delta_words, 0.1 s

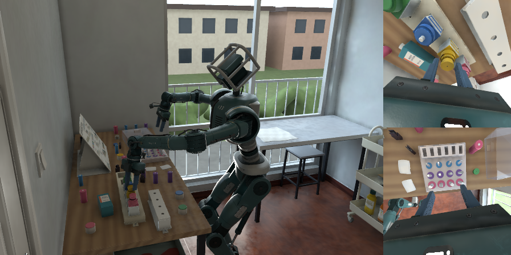R -202 653 1933, -26 96 1, -42 -13 90, 62. L -275 727 1300, -13 98 -18, 81 0 -58, 40. Base. Camera 853, 0 32 95, 100 -1 0

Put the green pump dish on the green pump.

R left 2 away 4 ccw 1 L up 2 B500500500
